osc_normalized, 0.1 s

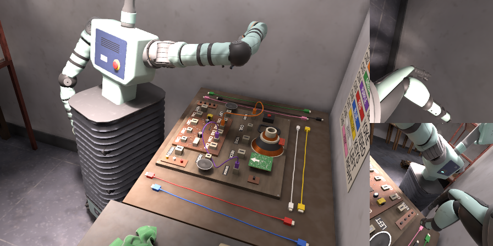R 351 -354 1029, -18 -2 -98, -56 83 9, 14, tips 13 20 105, 13 58 105, 5 37 62. L 52 303 589, 94 1 35, -27 -61 74, 81, tips 13 10 103, 18 -89 104, 3 -90 105. Base. Camera -770 -1116 1613, 61 55 -56, 69 -72 4

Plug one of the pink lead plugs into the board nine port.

[0.023, -0.036, 0.033, 0.007, -0.021, -0.049, 0.70, 0.000, 0.012, -0.003, -0.004, -0.012, -0.006, 0.000, 0.000, 0.000, 0.000, 0.000, 0.000, 0.000, 0.000, 0.000, -1.00, 0.000, 0.000, 0.000, 0.000, 0.000, 0.000, 0.000, 0.000, 0.000, 0.000, 0.000, 0.000]
